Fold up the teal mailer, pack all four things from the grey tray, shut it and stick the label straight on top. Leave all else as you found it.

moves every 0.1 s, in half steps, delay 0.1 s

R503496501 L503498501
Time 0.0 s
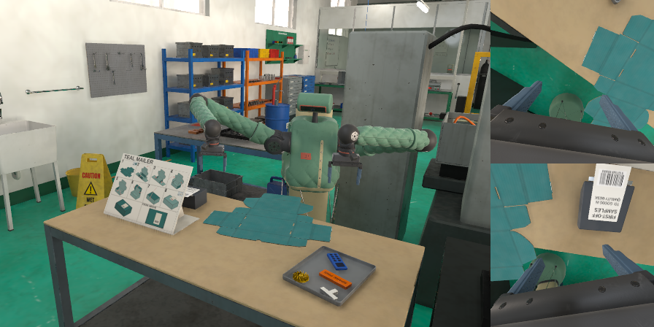C517 R461643700500600500401500515110e432572823 L609633631500600500401500515110e720596690

R503494501 L503496501
R501490502e502490484 L502490504e489500494
R502482504e503482486 L502482504e489492494
R502474504e502474484 L503476503e489484494
R503468503e504468483 L503472501e489478494
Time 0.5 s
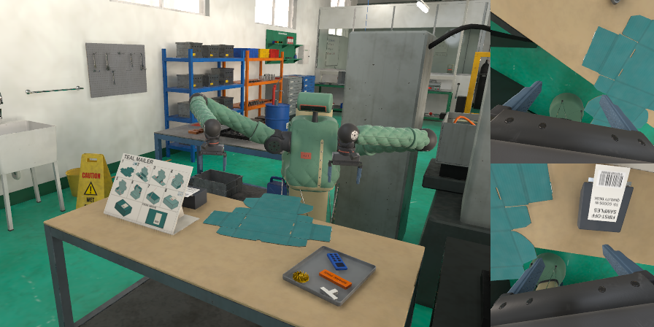C517 R461642700500600500401500515110e432571823 L609632631500600500401500515110e720594690

R503462501e504462483 L503464501e489472494
R503458501e504458483 L501458502e489468494
R501452502e504454483 L503450503e489464494
R502444504e505450485 L503444503e487460495
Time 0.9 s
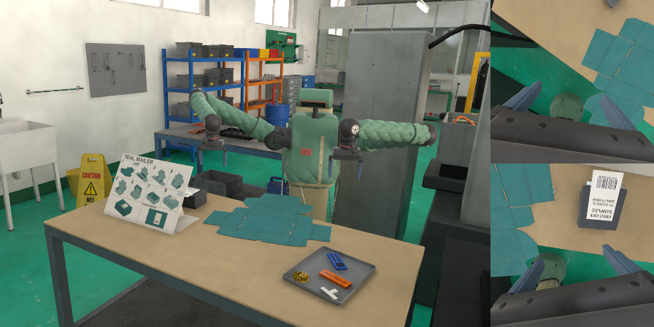C517 R461635699500600500401500515110e432564823 L609625630500600500401500515110e720588690

R502444504e505450485 L503446501e489460494
R503450503e504452483 L501452502e487462495
R503454501e503454481 L501456502e489464494
R503456501e503454481 L503458501e489464494
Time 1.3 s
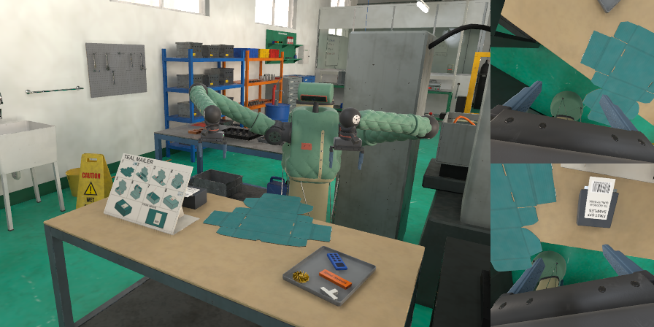C517 R461624700500600500401500515110e432555823 L609615631500600500401500515110e720578690

R502456504e502454484 L503456501e489464494
R502454504e502452484 L503452503e489462494
R503452503e504452483 L502452504e489462494
R503454503e503452481 L503456503e489464494
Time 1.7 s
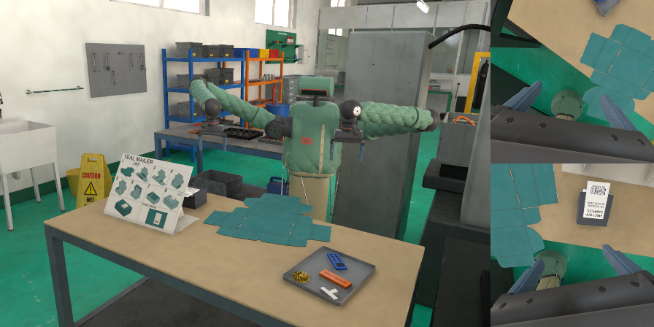C517 R461616700500600500401500515110e432546823 L609606630500600500401500515110e720570690

R503452501e503452481 L503454501e489462494
R501452502e503450481 L503454501e489462494
R502450504e504450483 L501452502e487460495
R502452504e504452483 L503454503e489462494
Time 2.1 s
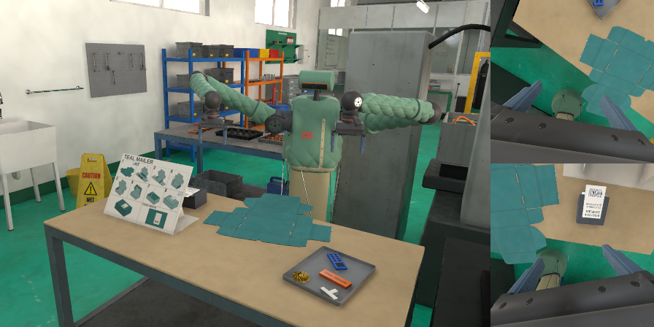C517 R461607699500600500401500515110e432537823 L609597630500600500401500515110e720561690

R503454503e503454481 L503454503e489464494
R503454503e503452481 L503456503e488464492
R503450503e503448481 L503452501e486462493
R501448502e503448481 L503448503e486458493
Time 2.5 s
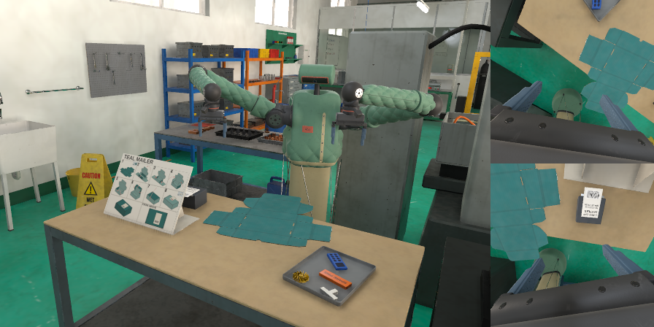C517 R461598700500600500401500515110e432528823 L609588631500600500401500515110e720552690

R503450501e503448481 L503450503e486458493
R503450503e505448481 L502450504e486458493
R503450503e506448482 L503452501e486460493
R502452504e504452483 L503454501e486464493
